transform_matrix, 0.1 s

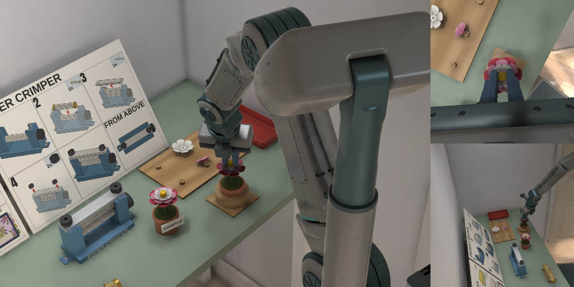R 550 -123 126, 23 -25 -94, -75 -66 0, 13. Camera -467 574 1158, 66 -42 -62, -57 -82 -4
matrix: 0.621 -0.749 0.230 0.550 -0.704 -0.663 -0.254 -0.123 0.343 -0.004 -0.939 0.126; gripper: 0.013

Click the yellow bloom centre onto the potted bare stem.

matrix: 0.621 -0.749 0.230 0.550 -0.704 -0.663 -0.254 -0.123 0.343 -0.004 -0.939 0.122; gripper: 0.008
